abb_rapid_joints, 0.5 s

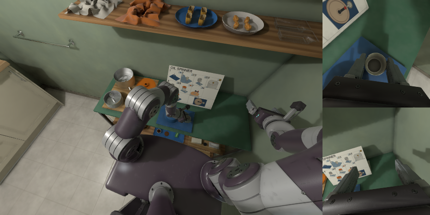R joints 40 -14 32 136 -52 -41 -155, 403 -325 449, 87 -5 -49, -7 -100 -2, 94. L joints -20 55 57 63 135 38 7, 441 -52 59, 33 -58 -75, -86 -50 1, 53. Torso joints 888. Base. Camera 4 20 927, 46 16 -87, 32 -95 0
T_ROB_R: MoveAbsJ [39.9,-14.3,31.5,136.2,-51.9,-41.0,-154.7], vmax, fine, tool0;
T_ROB_R: g_MoveTo 94.0;
T_ROB_L: MoveAbsJ [-19.9,55.1,56.6,62.6,134.9,37.6,6.8], vmax, fine, tool0;
T_ROB_L: g_MoveTo 52.9;
Set_torso [888.4];
Set_base [0.0,0.0,0.0];

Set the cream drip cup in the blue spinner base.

T_ROB_L: MoveAbsJ [-20.0,55.4,56.5,62.4,135.0,37.6,6.8], vmax, fine, tool0;
T_ROB_L: g_MoveTo 71.9;
